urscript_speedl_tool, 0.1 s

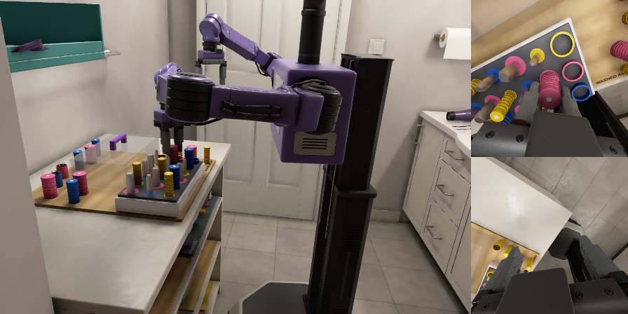R -90 204 1400, 0 100 0, 84 0 55, 94. L -180 351 1012, 0 100 0, 70 0 72, 35. Camera 1266, 1 34 94, 100 -4 0

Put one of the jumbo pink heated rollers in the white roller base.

speedl(in_tool([0.000, 0.000, 0.000, 0.00, 0.00, 0.00]), a=5) # right
rq_move(0) # right
speedl(in_tool([0.003, 0.003, 0.010, 0.00, 0.00, 0.00]), a=5) # left
rq_move(182) # left
